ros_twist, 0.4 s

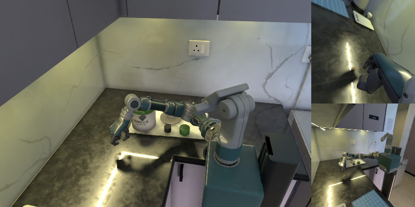R 534 -245 55, 0 -1 -100, 59 81 0, 13, tips 17 27 106, 17 66 108, 7 43 74, -10 40 66, -22 39 60. Base. Camera 133 548 884, 21 -80 -56, -97 -24 -3

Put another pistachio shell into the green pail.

twist: {linear: {x: 0.009, y: 0.040, z: -0.079}, angular: {x: 0.00, y: 0.01, z: 0.03}}
gripper: {position: 0.013}
thumb: {thumb_x: 0.000, thumb_y: 0.000, thumb_z: 0.000}
index: {index_x: 0.000, index_y: 0.000, index_z: 0.000}
middle: {middle_x: 0.000, middle_y: 0.000, middle_z: 0.000}
ring: {ring_x: 0.000, ring_y: 0.000, ring_z: 0.000}
little: {little_x: 0.000, little_y: 0.000, little_z: 0.000}
cmd_vel: {linear: {x: 0.000, y: 0.000}, angular: {z: 0.000}}
